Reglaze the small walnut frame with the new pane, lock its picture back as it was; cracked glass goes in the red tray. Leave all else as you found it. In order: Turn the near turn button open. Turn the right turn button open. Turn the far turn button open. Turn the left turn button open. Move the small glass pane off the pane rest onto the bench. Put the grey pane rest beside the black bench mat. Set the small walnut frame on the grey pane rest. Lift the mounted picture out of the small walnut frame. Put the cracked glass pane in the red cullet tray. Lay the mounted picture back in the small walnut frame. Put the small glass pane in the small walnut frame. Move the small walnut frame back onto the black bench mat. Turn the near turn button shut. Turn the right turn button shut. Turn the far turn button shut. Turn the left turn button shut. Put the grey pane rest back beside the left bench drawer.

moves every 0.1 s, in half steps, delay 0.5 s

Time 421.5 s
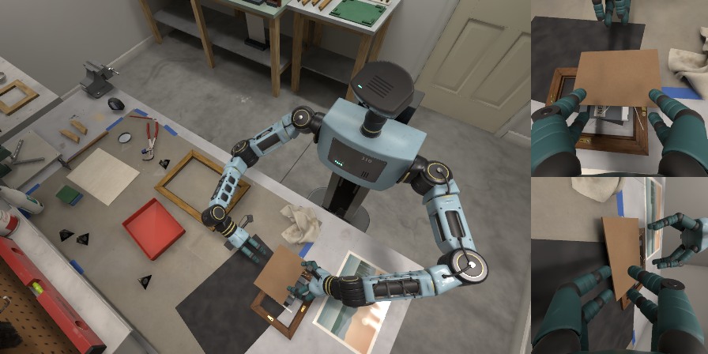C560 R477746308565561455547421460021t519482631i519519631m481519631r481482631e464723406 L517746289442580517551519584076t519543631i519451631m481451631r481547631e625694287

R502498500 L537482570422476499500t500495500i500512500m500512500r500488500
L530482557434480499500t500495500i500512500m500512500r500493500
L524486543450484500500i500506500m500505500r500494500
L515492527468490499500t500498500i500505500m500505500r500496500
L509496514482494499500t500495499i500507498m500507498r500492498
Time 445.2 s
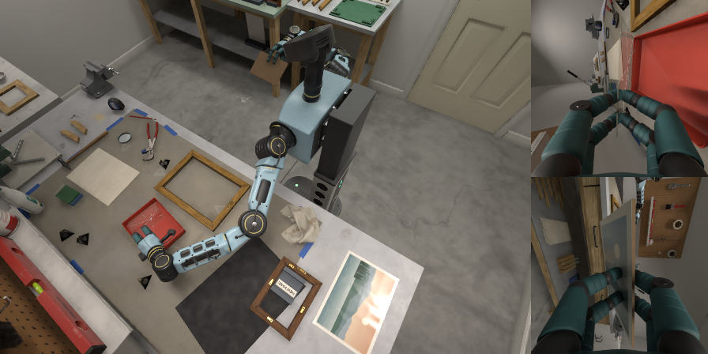C560 R492725554443517419490401486000t518497627i519509632m481510632r481499627e579722546 L370735325432533565524594477000t518508628i519497630m481496629r481507629e474717327

Rt500514493m500457455r500524486 L504540498477500475500
Rt500523488i500465465m500465464r500535477 L504536498469500469500r499470482
Rt500529484i500474473m500474473r500543470 L504532498466500464500
Ri500475476m500476476 L504526498469500469500t501482492i500538457m500537459r499469481
L504522498475500475500t500485494i500531471m500530472r499474486
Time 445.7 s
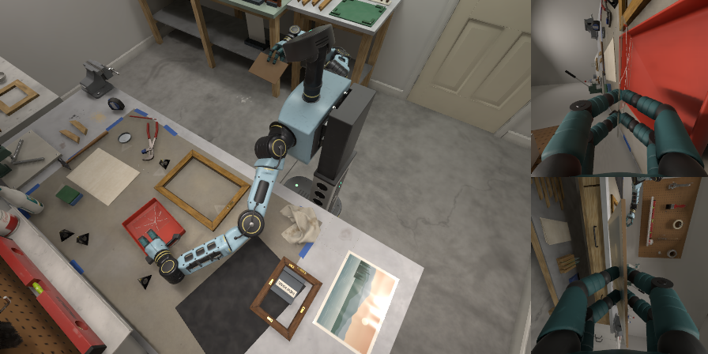C560 R492725554443517419490401486000t518490631i519503628m481503627r481490632e579722546 L369747326432533565524594477000t518509629i519498630m481497629r481508629e473721329

Ri500476477m500476477r500544469 L502512498483500483500t500493497i500509495m500509495r500489495
Ri500476478m500476479 L502504498485500485500t500498498i500494503m500494503r500498498
Rt500530483i500476479m500477479r500544468 L502500498485500483500t500500498i500492503m500492504r500500498
Ri500477479m500477480 L500498500481500479500t500502498i500492502m500491503r500501498
L500496502477500477500t500516500i500472503m500473504r500514499
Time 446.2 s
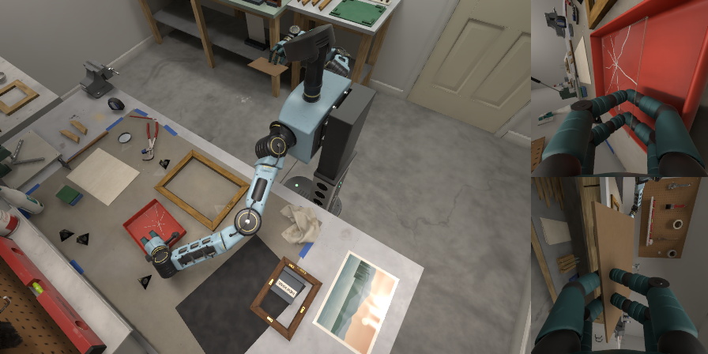C560 R492726554443517419490401486000t518485633i519495622m481494621r481485634e579722546 L370753326442559556543581459000t519514631i519504625m481503624r481512632e471714327

Ri500477481m500478482r500544467 L498494504473500475500t500519500i500468502m500473503r500517499
L500496502473500473500t500517500i500479501m500482502r500517499
Rt500531482i500478482m500479484r500545466 L500494502473500473500t500505500i500493500r500511499
L504494498477500477500t500496501i500501501r500507500
Rt500531481i500479483m500480485r500545465 L508492494483500483500t500497501i500505500m500505500r500499500
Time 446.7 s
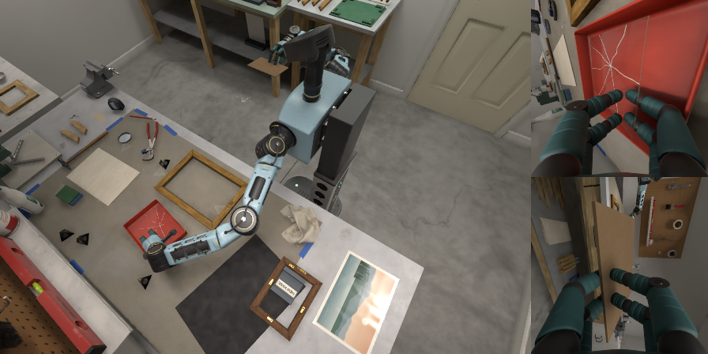C560 R492725554443517419490401486000t518485633i519495623m481495621r481485634e579722546 L370754326450572548552569450012t519519630i519491629m481490629r481517631e469709327

L513492489488500489500t500486497i500522494m500523493r500475495
Ri500479484m500480486r500545464 L517490487t500476492i500536484m500537483r500459486
Ri500479485m500481487 Lt500500501i500494501m500492501r500499501
Lm500479506r500515505
Rt500531481i500480486m500482488r500545463 L504498498t500514504i500475507m500474507r500518505
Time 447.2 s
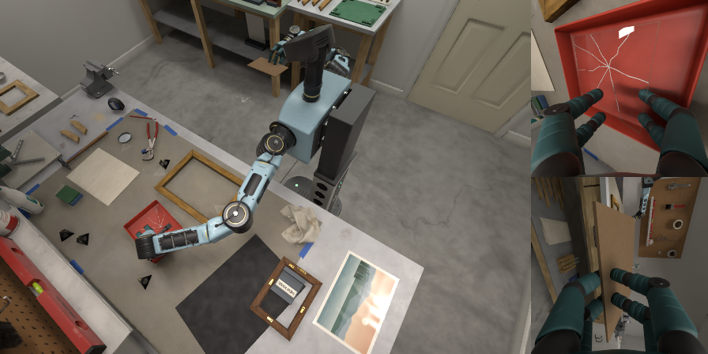C560 R492725554443517419490401486000t518486632i519496623m481495622r481486634e579722546 L370754325463586535562550440043t519531631i519472631m481473631r481535630e464703327

Lt500505501i500489503m500489503r500513503
Rt500531480i500480487m500482489 Li500497501m500497501r500505501
Ri500481488m500483490r500545462 Lm500501500r500499500
L504498498r500496499
Rt500532480m500483491r500545461 L506496496t500499499
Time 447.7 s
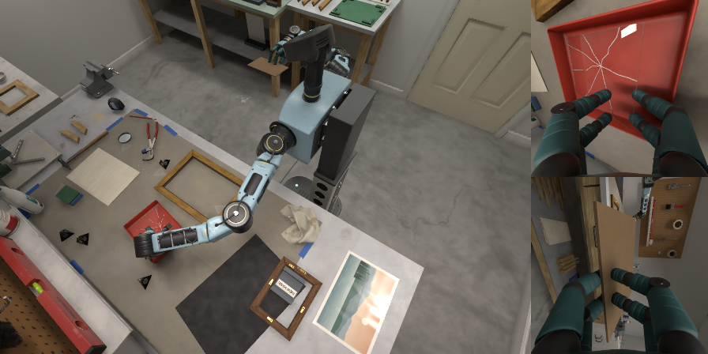C560 R492725554443517419490401486000t519486632i519496623m481496622r481486633e579722546 L372753324466588532564547439037t519527631i519475630m481474631r481527631e465702327

Ri500481489 L508492494502500500500t500498499
Rt500532479i500482489m500484492 L508482494
L510468492
Ri500482490m500485493r500546460 L510448490
L512430491t500501501i500506500m500506500r500495500
Ri500483491m500486494r500546459 L512412493
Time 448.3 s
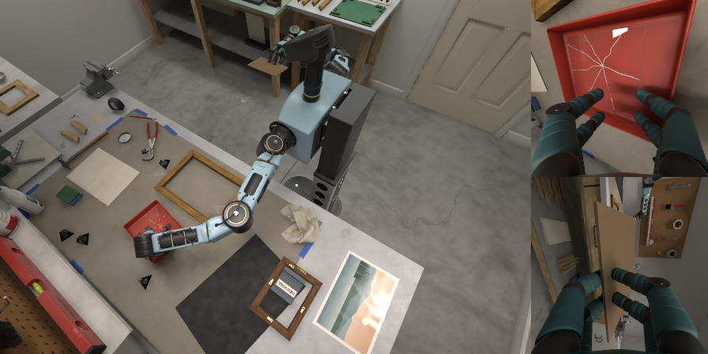C560 R492725554443517419490401486000t519486632i519497624m481496623r481486633e579722546 L373753323466588532564547439041t519528631i519471631m481471632r481529631e465702327

L514408509500498500500i500506500m500506500r500495500
L516412535502498502500i500506500m500506500r500495500e516500495
Rt500532478i500484492r500545458 L523428567502498504500t500498499i500502499m500502499r500499499e528514491
L532448595504498506500t500490497i500512496m500513496r500488496e541522488
Ri500485493m500486494r500546457 L537464618506498506500t500495500i500501500m500502500r500497500
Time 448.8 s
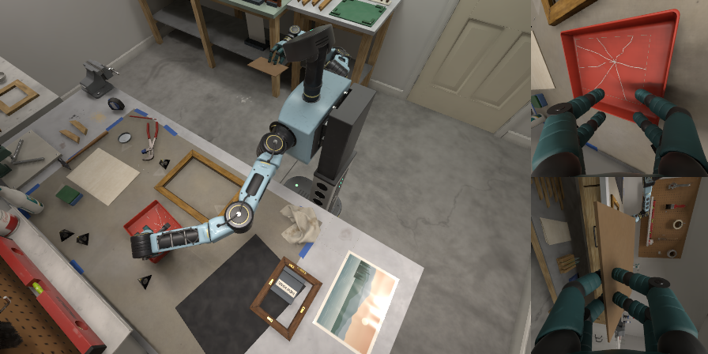C560 R492725554443517419490401486000t518487632i519497624m481497624r481487633e579722546 L374743321466588533564548439037t519529631i519475631m481475632r481525631e466701326

L540474630508498506500t500496501
L542478634510498506500t500497501
Rt500533477i500485493m500487494r500545456 L544478636510498506500t500493498i500510497m500509497r500490497
L542480634510498508500t500485494i500524490m500523490r500476490
L542480632510498506500t500500501i500498501m500497501r500502501e520510497
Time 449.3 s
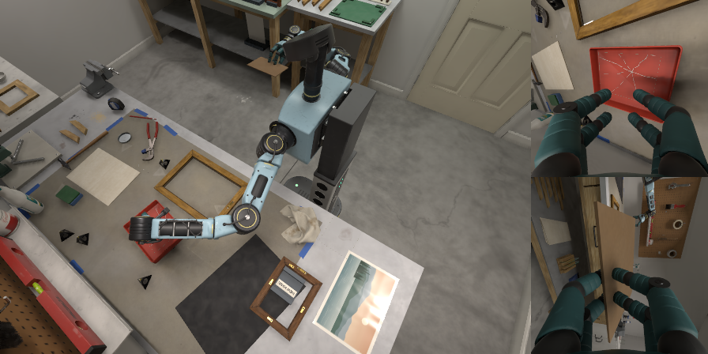C560 R492725554443517419490401486000t518487632i519498625m481498625r481487633e579722546 L378729334462587533563550441022t519522630i519484630m481485630r481517629e472703325

Ri500485494m500486495r500545456 L537484618508498506500m500490503e506508500
L530486593508500504500t500507503
L521492563
Rt500531477i500482490m500480490r500544455 L512494537i500497500
Rt501526481i500469479m500466477r500537460 L507498516
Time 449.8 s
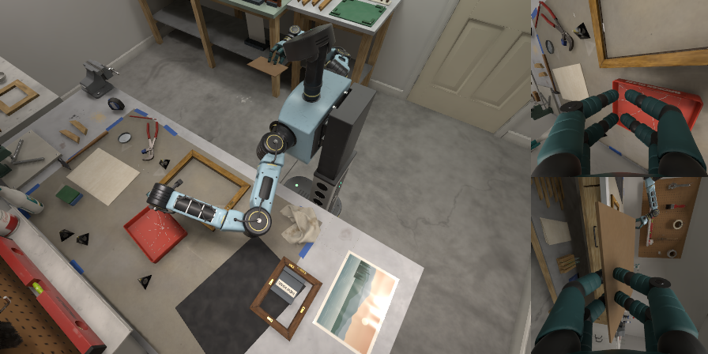C560 R492725554443517419490401486000t518488631i519499625m481499625r481489632e579722546 L386725361457583536562556445001t519512628i519495627m481493627r481507627e479705323

Rt501516488i500458468m500455466r500528469
Rt500514491i500456467r500527472 L504500502
Rt500513491m500456468
Rt500513491i500457468m500457469r500527473
Rt500513492i500457467r500526474
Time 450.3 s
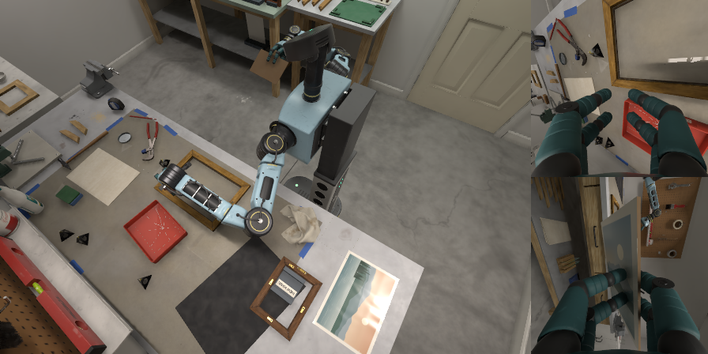C560 R492725554443517419490401486000t518504622i519513634m481515634r481505622e579722546 L390723374455581538561559447021t519519631i519481631m481482631r481518631e479706323

Ri500456466m500457468r500526475
Rt500512493m500456467r500526476
Rr500525477
L500500498
Rt500512493i500456465r500525479
hold
Rt500511494i500456464m500456465r500524480
Rr500523481
L502498498
Rt500510495r500523483
Rm500456464r500522484 L500498504
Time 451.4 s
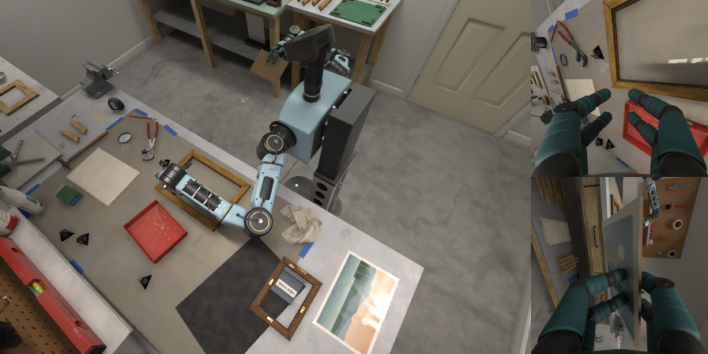C560 R492725554443517419490401486000t519502623i519512633m481514634r481504622e579722546 L390723374455581538561559447022t519519631i519481631m481482631r481518631e479706323

L495498518498498500500
Rt500510495i500456462m500455463r500522485 L488496542494496498500
L479494569490494498500e437476513
Rt500509496i500457463r500521486 L474490599488492497500e409468526
L474490629486490499500e392462537
Rt500509497i500456463m500455462r500520488 L479488655486488503500
L488488680486488507500
Ri500456462m500455461r500519488 L503488702489488514500
L520490719495488520500
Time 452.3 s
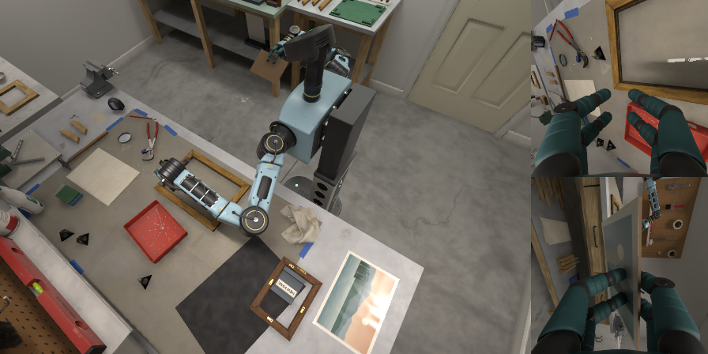C560 R492725554443517419490401486000t519502624i519512633m481513634r481503623e579722546 L387723381456583535563556446022t519519631i519481631m481482631r481518631e471702325

Rt500508496i500456461m500455460r500519489 L544492728503490524500e378444633
Rt500508497r500518490 L568496731513494527500e393448647
L590498726521500527500e411456656
L609502711527504525500e431464659
Ri500456460m500455459r500517492 L624506692531508521500e449472652
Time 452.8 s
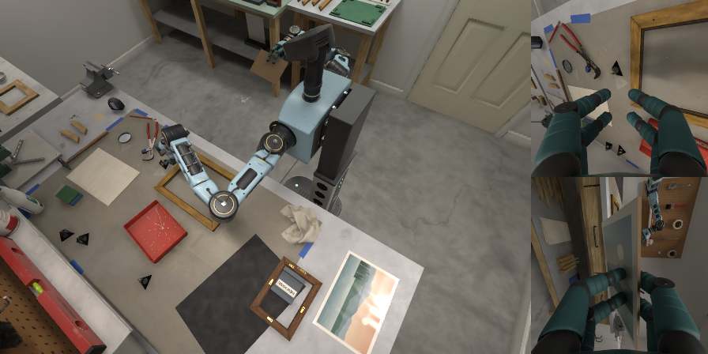C560 R492725554443517419490401486000t519501624i519512633m481513633r481503623e579722546 L383721414451584522566553446022t519519631i519481631m481482631r481518631e445692340

L627508666533510515500e468476643
Rt500507497i500456459m500455458r499516492 L622510637532512511500e481482623
L607508607528512507500e491488604
L587508574522510503500e497494576
Rt500508498i500456459m500455458r499516493 L558504545e498500548
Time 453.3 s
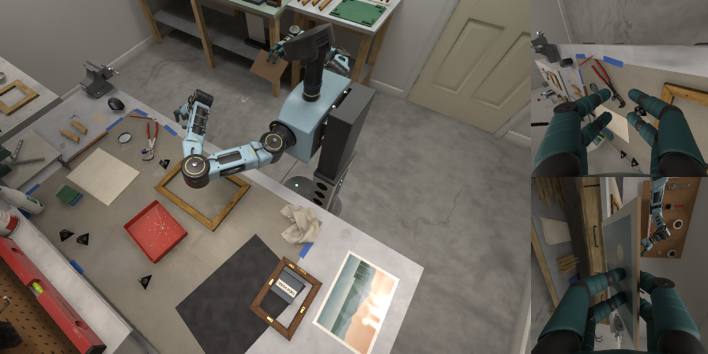C560 R492726555443517419490401486000t519501625i519512633m481513633r481503624e579722546 L397720458437572527557567454022t519519631i519481631m481482631r481518631e427683370

L531502521e499500524
Ri500456458m500455457 L512500507504502500500e500500508
L504500500
hold
hold
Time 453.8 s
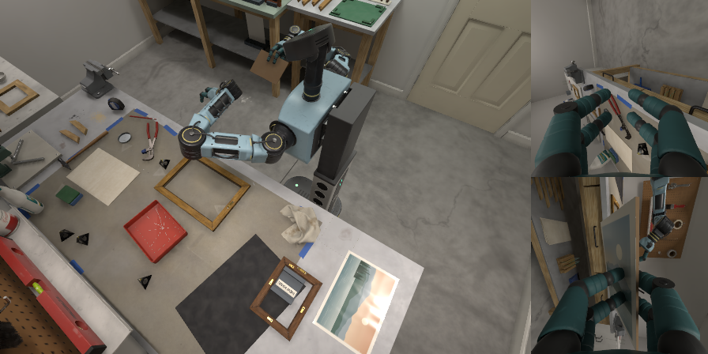C560 R492726555443517419490401486000t518500625i519511632m481512633r481501624e579722546 L418722483434562543550579464022t519519631i519481631m481482631r481518631e425680390

Rm500456456r499517492
hold
Ri500457457r499516493
L498498494
hold
Rr499519490
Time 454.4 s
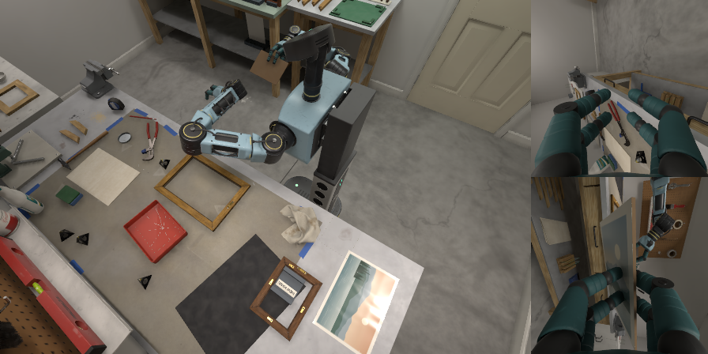C560 R492726555443517419490401486000t518498627i519509632m481511632r481500626e579722546 L421722486435561545549580465022t519519631i519481631m481482631r481518631e425680391

Rt501514494i500459457m500458457r499526485
Rt500523488i500465464m500467466r499537475
Rt500529484i500473473m500475475r499543471
Rt500530483i500475475m500476476r499543470
Ri500475476m500476477
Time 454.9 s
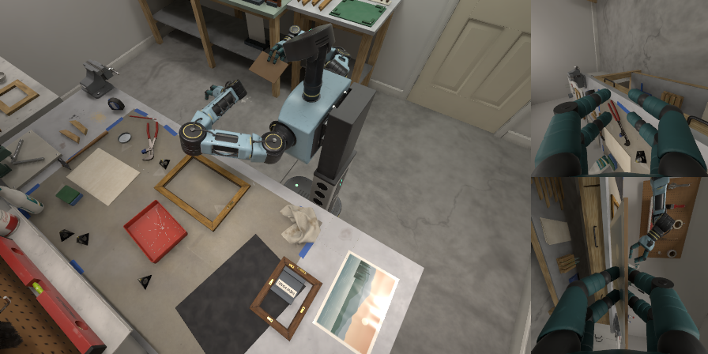C560 R492726555443517419490401486000t518490631i519503628m481501626r481489632e579722546 L420722485435561545549580465022t519519631i519481631m481482631r481518631e425680391

hold
Rt500530483i500475478m500477479r499544469
hold
Rt500530482i500476479m500477481r500544468
hold
Ri500477480m500478482r500544467
Ri500477481m500479483
Rt500531481i500478482m500479484r500544466
Ri500478483m500480485
B499499502
Ri500478484m500480486r500544466 B497498508
B492495518
Rt500531481i500479485m500481488r500544465 B488491529
B484487539
